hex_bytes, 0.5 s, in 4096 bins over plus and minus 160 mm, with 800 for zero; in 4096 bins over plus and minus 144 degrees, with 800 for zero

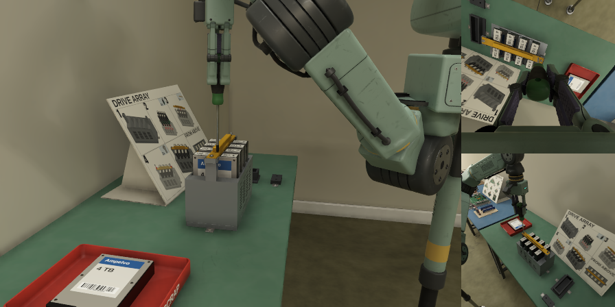R -26 49 778, -1 100 3, 12 3 -99, 31. Base. Camera 385, 0 27 96, 100 -1 0

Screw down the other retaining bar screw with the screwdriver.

9CF5D480680080A48DFDE800800800
